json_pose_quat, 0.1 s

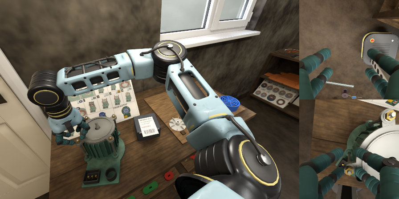R 500 -112 189, 17 -3 -98, -14 -99 0, 17, tips 18 -17 131, 19 17 131, -19 17 131, -19 -17 131. L 303 401 241, 0 0 -100, 0 -100 0, 56, tips 19 36 131, 19 -36 131, -19 -37 131, -19 36 131. Base. Head -49 37. Camera 109 -64 574, 52 -60 -61, -76 -65 0
{"right": {"position": [0.500, -0.112, 0.189], "rotation": [0.007, 0.994, -0.071, 0.087], "gripper": 0.017, "thumb": [0.018, -0.017, 0.131], "index": [0.019, 0.017, 0.131], "middle": [-0.019, 0.017, 0.131], "ring": [-0.019, -0.017, 0.131]}, "left": {"position": [0.303, 0.401, 0.241], "rotation": [0.002, 1.000, 0.001, 0.001], "gripper": 0.056, "thumb": [0.019, 0.036, 0.131], "index": [0.019, -0.036, 0.131], "middle": [-0.019, -0.037, 0.131], "ring": [-0.019, 0.036, 0.131]}, "base": [0.000, 0.000, 0.000], "head": [-0.861, 0.654]}

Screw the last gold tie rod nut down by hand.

{"right": {"rotation": [0.006, 0.994, -0.064, 0.086], "gripper": 0.018, "thumb": [0.018, -0.016, 0.132]}, "left": {"index": [0.019, -0.037, 0.131]}, "head": [-0.860, 0.654]}
